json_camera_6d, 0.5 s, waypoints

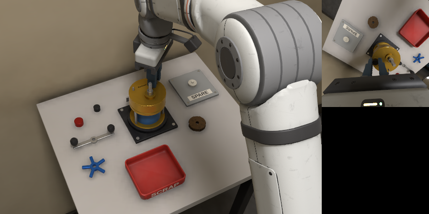R -16 -67 893, -3 64 77, -37 71 -60, 16. Camera 763, 3 -64 -77
{"arm": {"position": [-0.016, -0.067, 0.893], "rotation": [0.929, 0.301, -0.215, -0.369, 0.710, -0.600], "gripper": 0.016}}

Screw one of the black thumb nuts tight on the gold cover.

{"arm": {"position": [-0.016, -0.067, 0.893], "rotation": [0.517, 0.668, -0.535, -0.856, 0.383, -0.348], "gripper": 0.000}}
